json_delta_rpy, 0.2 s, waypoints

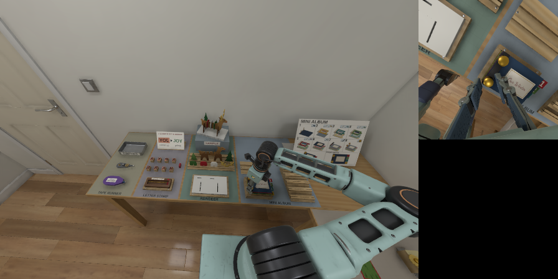R 359 -70 91, 0 0 -100, 74 -68 0, 34. Base. Camera 1 139 787, 71 3 -71, 5 -100 0

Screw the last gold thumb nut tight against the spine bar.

{"arm": {"position": {"x": -0.1, "y": -0.4, "z": -0.5}, "rotation": {"roll": 0.2, "pitch": 0.0, "yaw": 28.4}}}
